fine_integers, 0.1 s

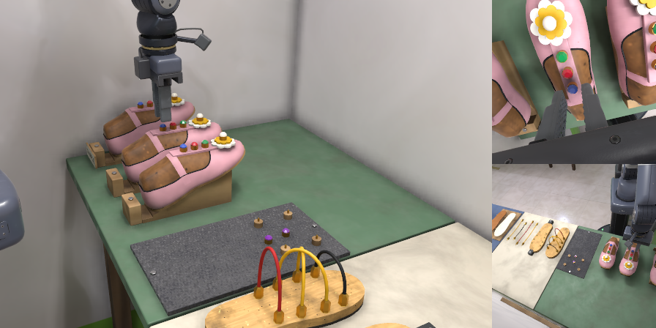R 485 -2 152, 1 0 -100, -28 -96 0, 20. Camera -64 -781 508, 64 63 -44, 71 -70 2
48472,-169,15248,-31087,4364,-221,2047

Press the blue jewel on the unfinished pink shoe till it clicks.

48584,-1674,18810,-31108,4369,-151,6047
